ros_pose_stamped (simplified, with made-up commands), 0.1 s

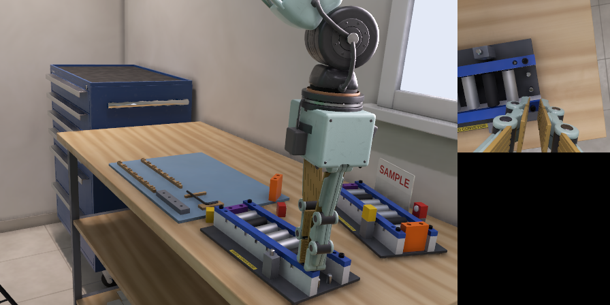R 919 -488 80, -1 0 -100, -30 -95 0, 15. Base. Camera 421 -951 429, 55 79 -27, 83 -56 6
pose: {position: {x: 0.9192, y: -0.4879, z: 0.0802}, orientation: {x: -0.988, y: 0.154, z: 0.003, w: 0.002}}
gripper: {position: 0.0148}
base: {forward: 0.0000, left: 0.0000, turn_left: 0.000}

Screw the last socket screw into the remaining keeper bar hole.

pose: {position: {x: 0.9196, y: -0.4870, z: 0.0802}, orientation: {x: -1.000, y: 0.006, z: 0.003, w: 0.002}}
gripper: {position: 0.0143}
base: {forward: 0.0000, left: 0.0001, turn_left: 0.000}
